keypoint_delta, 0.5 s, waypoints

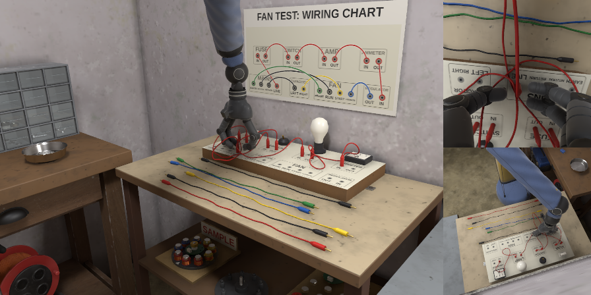R 44 439 1289, 1 100 1, -74 0 67, 34, tips 0 -29 159, 15 28 160, -15 28 160. Base. Camera 496, -1 32 95, 100 4 0

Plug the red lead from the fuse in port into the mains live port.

R500451499509500492490500509t500494500i500507500m500507501 B500500500
